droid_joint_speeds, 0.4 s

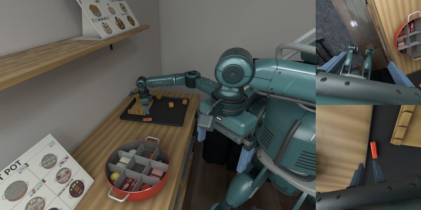R joints 48 95 -57 55 -83 90 -11, 255 -733 97, -7 4 -100, -46 -89 0, 24. L joints 143 -4 -114 61 -32 97 -123, 413 -52 402, 0 0 -100, 0 -100 0, 110. Torso joints 318. Base. Camera 690 134 725, -44 -73 -52, -84 54 -6

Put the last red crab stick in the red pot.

[-0.01, -0.02, 0.00, -0.20, 0.01, 0.00, -0.08, 0.78, 0.00, 0.00, 0.00, 0.00, 0.00, 0.00, 0.00, 0.00, 0.000, 0.000, 0.000, 0.000]
